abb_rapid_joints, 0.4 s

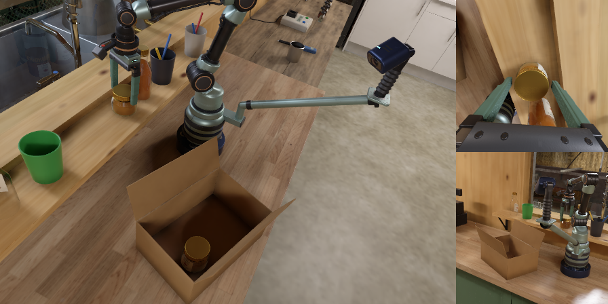R joints 48 -23 130 71 151, 176 -196 1153, 2 -2 -100, -32 -95 2, 80. Camera 857 298 1762, -71 -16 -69, -39 90 20
MoveAbsJ [48.0,-23.5,130.4,71.1,150.6], vmax, fine, tool0;
g_MoveTo 80.0;

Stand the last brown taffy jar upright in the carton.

g_MoveTo 72.8;
